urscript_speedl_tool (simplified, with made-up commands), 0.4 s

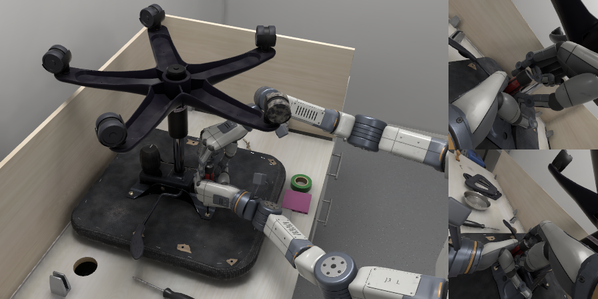R -8 821 924, -28 95 -15, -83 -32 -46, 17, tips 14 25 124, 17 69 126, 7 45 70, -10 42 62, -22 40 56. L -26 855 983, -28 -1 96, 96 1 28, 26, tips 15 6 124, 21 -35 68, 6 -36 70, -9 -32 71, -19 -33 66. Camera 1033, 2 63 78, 100 -3 0

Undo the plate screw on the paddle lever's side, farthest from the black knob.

right: speedl(in_tool([0.000, 0.000, 0.000, 0.00, 0.00, 0.00]), a=5)
right: rq_move(255)
right: set_thumb([0.004, 0.045, -0.011])
right: set_index([0.004, -0.045, -0.010])
right: set_middle([0.000, 0.000, 0.000])
right: set_ring([0.000, 0.000, 0.000])
right: set_little([0.000, 0.000, 0.000])
left: speedl(in_tool([0.000, 0.000, 0.000, 0.00, 0.00, 0.00]), a=5)
left: rq_move(178)
left: set_thumb([0.000, 0.000, 0.000])
left: set_index([-0.005, -0.006, 0.007])
left: set_middle([0.000, 0.000, 0.000])
left: set_ring([0.000, 0.000, 0.000])
left: set_little([0.000, 0.000, 0.000])
